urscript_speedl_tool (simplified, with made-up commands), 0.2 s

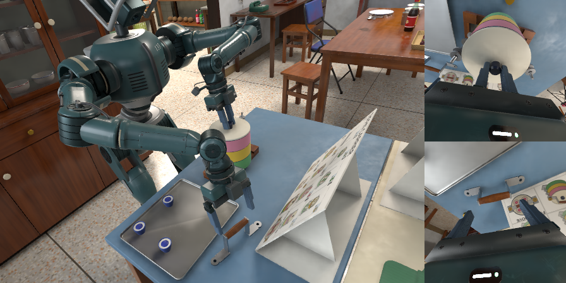R -2 555 452, 17 96 -20, 77 -1 64, 101. L 5 482 790, 20 97 -15, 60 0 80, 25. Base. Camera 667, -6 57 82, 99 11 0

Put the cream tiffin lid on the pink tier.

right: speedl(in_tool([0.003, 0.000, 0.011, -0.01, 0.00, -0.02]), a=5)
right: rq_move(20)
left: speedl(in_tool([0.000, 0.000, 0.000, 0.00, 0.00, 0.00]), a=5)
left: rq_move(167)
set_base([0.000, 0.000, 0.00])
